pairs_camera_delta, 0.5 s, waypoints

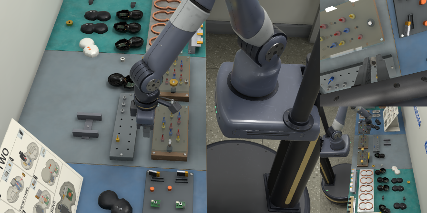R -39 72 1295, -1 67 74, -7 74 -67, 14. Base. Camera 1902, 0 -67 -74

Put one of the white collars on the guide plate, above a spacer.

position x=+64 y=+13 z=-11 rotation rx=-0.2 ry=+0.2 rz=-0.2 grip=-13 | base forward=+0 left=+0 turn_left=+0.0
